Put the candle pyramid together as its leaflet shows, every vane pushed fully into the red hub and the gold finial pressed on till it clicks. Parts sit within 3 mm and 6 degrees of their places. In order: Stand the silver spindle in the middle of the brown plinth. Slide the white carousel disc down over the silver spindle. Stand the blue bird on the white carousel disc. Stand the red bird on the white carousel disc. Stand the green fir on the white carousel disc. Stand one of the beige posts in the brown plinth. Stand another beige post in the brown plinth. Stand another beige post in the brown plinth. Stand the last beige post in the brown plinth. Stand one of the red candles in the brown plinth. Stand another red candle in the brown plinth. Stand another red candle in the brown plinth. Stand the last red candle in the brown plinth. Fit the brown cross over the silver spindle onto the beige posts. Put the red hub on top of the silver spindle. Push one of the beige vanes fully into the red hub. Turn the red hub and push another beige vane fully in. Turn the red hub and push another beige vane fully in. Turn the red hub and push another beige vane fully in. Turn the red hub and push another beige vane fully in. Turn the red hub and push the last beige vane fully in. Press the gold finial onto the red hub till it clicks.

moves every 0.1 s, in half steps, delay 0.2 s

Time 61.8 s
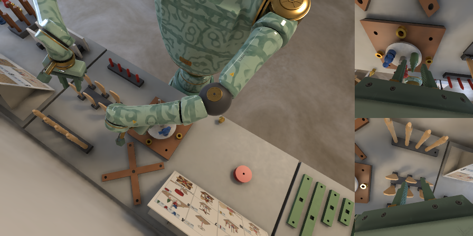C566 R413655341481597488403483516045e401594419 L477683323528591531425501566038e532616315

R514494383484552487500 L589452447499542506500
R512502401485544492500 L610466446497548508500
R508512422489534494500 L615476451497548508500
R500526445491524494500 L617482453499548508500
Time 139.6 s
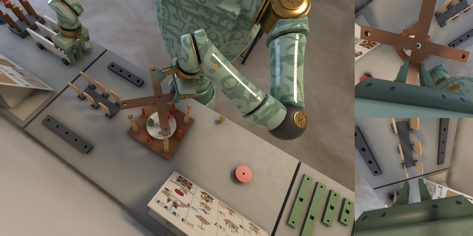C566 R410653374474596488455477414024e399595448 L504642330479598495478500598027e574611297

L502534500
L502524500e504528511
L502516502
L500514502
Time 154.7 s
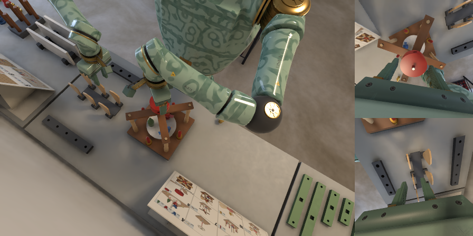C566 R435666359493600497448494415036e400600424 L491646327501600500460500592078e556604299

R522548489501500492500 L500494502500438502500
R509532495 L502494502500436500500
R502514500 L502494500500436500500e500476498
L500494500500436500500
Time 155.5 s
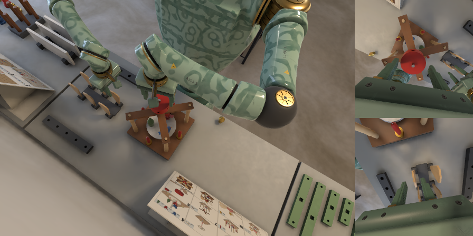C566 R442677355501600499447500415036e403608416 L491643327500600500402500522078e557592298

L500498500500488502500
hold
hold
hold
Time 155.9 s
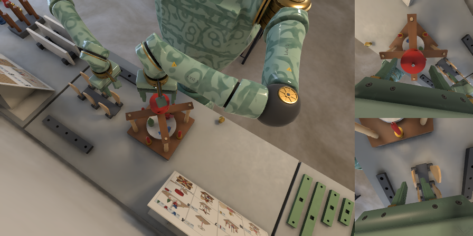C566 R442677355501600499447500415036e403608416 L491643327499600500400499504084e557590298

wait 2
R500514502
R498532502
R498546502
R498552502
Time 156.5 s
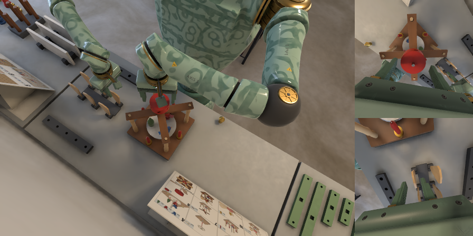C566 R442679355501600499447500415036e403608416 L491643327499600500400499504084e557590298

R500550502
R500542500
R500532500
R500522500
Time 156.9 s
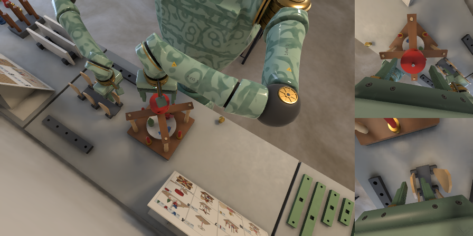C566 R441690355501600499447500415036e405614416 L491643327499600500400499504084e557590298

R502512502
hold
hold
R500498500500500500464
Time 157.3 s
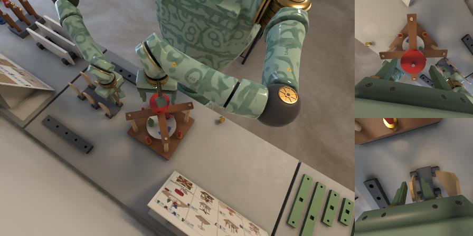C566 R441694355501600499447500415036e406617415 L491643327499600500400499505084e557590298

hold
hold
hold
hold
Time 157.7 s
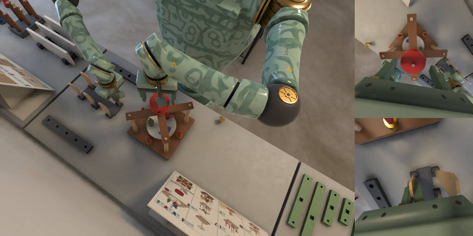C566 R441694355501600499447500415005e406617416 L491643327499600500400499505084e557590298

hold
R500480500 L504508501498500498500
R502460500 L504516499
R504448501499506492500 L504518499
R508446499501514478500 L502516500500500500460
R512454498500522462500 L502510500500500500460
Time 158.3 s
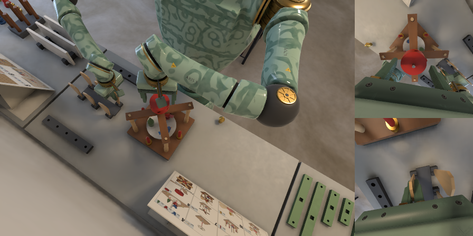C566 R441691355501600499447500415005e405615416 L491644327500600499400500505084e557591298

R514466498498530451500 L500504500500500500460
R519472497497534445500 L500502502500500500490
R521472495497534443500 L500502502500500500490
R524472492497532443500 L502502500500500500490
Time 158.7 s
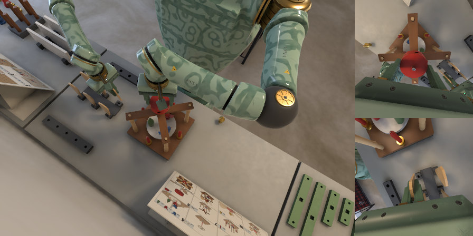C566 R444680355525597497436514424005e403612422 L492647327500600499400500505067e557592298

R526472492497534443500
R528474492497534443500
R528476492497534443500
R528476490497534443500
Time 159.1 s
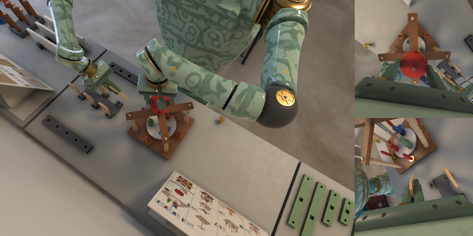C566 R449674353560578484431541440005e402615431 L492647327500600499400500505067e557592298

R528476490499534443500
R528476490499534443500
R530474489497532445500e524552540
R547460487497526455500e531558537
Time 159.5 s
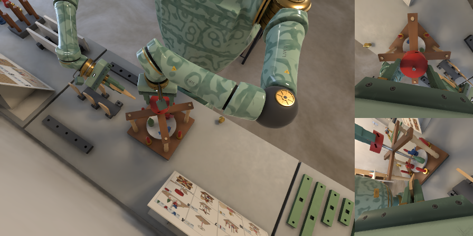C566 R455669351581548466441568456005e404621439 L492647327500600499400500505067e557592298

R563444484499520465500e530552527
R563442475499510482500e523538506
R549452473499504494500e516528488
R527470480
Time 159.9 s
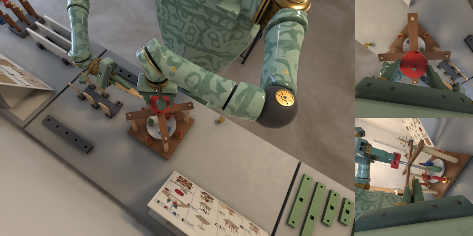C566 R462662349584522450458583465005e410631446 L492647327500600499400500505067e557592297

R509486491
R502496498
hold
R502500500
